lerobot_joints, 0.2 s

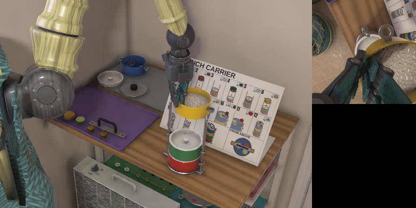R joints 159 18 -64 136 31 -21 83, 262 -626 1145, 0 -1 -100, 4 -100 1, 8. Torso joints 815. Base. Camera -882 -269 1985, 79 -20 -59, -23 -97 2
{"j1.pos": 159.5, "j2.pos": 17.8, "j3.pos": -64.0, "j4.pos": 136.2, "j5.pos": 31.4, "j6.pos": -21.0, "j7.pos": 83.2, "grip.pos": 7, "t1.pos": 815.0, "forward.pos": 0.0, "left.pos": 0.0, "turn_left.pos": 0.0}

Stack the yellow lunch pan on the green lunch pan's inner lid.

{"j1.pos": 159.6, "j2.pos": 17.6, "j3.pos": -64.0, "j4.pos": 136.4, "j5.pos": 31.6, "j6.pos": -20.6, "j7.pos": 83.0, "grip.pos": 0, "t1.pos": 815.4, "forward.pos": 0.0, "left.pos": 0.0, "turn_left.pos": 0.0}
